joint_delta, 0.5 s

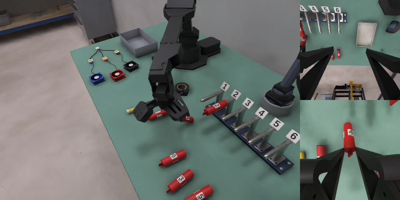R joints 45 36 67 11 88 44, 370 -104 69, -27 -1 -96, 0 100 -1, 23. L joints 51 -1 76 -1 105 50, 279 204 302, 1 2 -100, 2 100 2, 66. Camera 620 271 566, -29 -68 -68, -88 47 -9

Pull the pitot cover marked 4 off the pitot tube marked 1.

R536465622373288558490
